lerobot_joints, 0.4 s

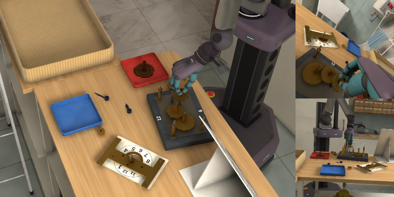R joints -7 30 15 113 -79 36 114, 539 83 119, 4 -3 -100, 87 -49 5, 4, tips 14 35 124, 24 54 125, 5 53 125, -10 43 56, -22 42 51. Torso joints 694. Camera 1488 802 1363, -50 -46 -74, -71 70 4
{"j1.pos": -7.2, "j2.pos": 29.6, "j3.pos": 15.0, "j4.pos": 112.9, "j5.pos": -79.4, "j6.pos": 36.3, "j7.pos": 114.4, "grip.pos": 4, "thumb_x.pos": 14.2, "thumb_y.pos": 34.6, "thumb_z.pos": 124.1, "index_x.pos": 23.6, "index_y.pos": 53.9, "index_z.pos": 124.7, "middle_x.pos": 5.3, "middle_y.pos": 53.1, "middle_z.pos": 124.8, "ring_x.pos": -10.3, "ring_y.pos": 43.1, "ring_z.pos": 55.8, "little_x.pos": -22.1, "little_y.pos": 41.8, "little_z.pos": 50.9, "t1.pos": 693.9}

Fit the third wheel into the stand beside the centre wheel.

{"j1.pos": -8.0, "j2.pos": 31.2, "j3.pos": 14.1, "j4.pos": 113.1, "j5.pos": -82.0, "j6.pos": 35.8, "j7.pos": 117.5, "grip.pos": 0, "thumb_x.pos": 13.1, "thumb_y.pos": 45.7, "thumb_z.pos": 120.7, "index_x.pos": 22.3, "index_y.pos": 48.7, "index_z.pos": 123.6, "middle_x.pos": 5.3, "middle_y.pos": 46.6, "middle_z.pos": 121.5, "ring_x.pos": -10.4, "ring_y.pos": 43.4, "ring_z.pos": 55.7, "little_x.pos": -21.5, "little_y.pos": 41.1, "little_z.pos": 51.2, "t1.pos": 693.9}
